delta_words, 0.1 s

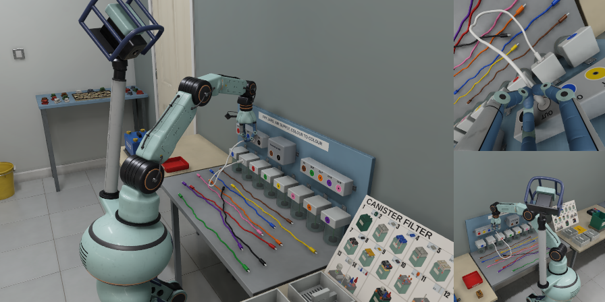R 96 636 1758, 4 100 2, 65 -4 76, 0, tips 0 -2 146, 10 7 144, -6 2 142. Base. Camera 871, 0 37 93, 100 0 0

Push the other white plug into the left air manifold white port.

R right 2 away 1 tipaway 0 open 55t500538463i460476452m538480455
